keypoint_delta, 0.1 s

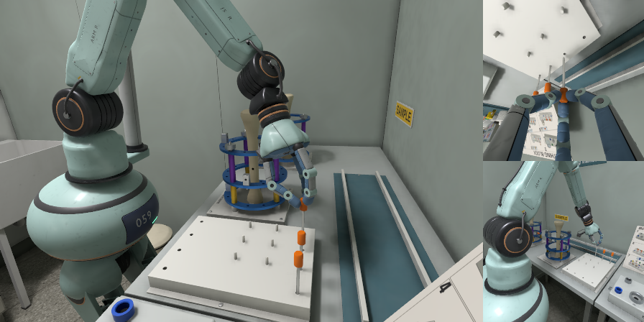R 100 232 436, 25 86 -45, 96 -27 3, 9, tips 0 -12 146, 11 6 145, -10 6 145. Base. Camera 349, -2 33 94, 100 6 0

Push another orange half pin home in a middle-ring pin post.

R497494501509498501492502500t500513492i484491489m518490489 B500500500
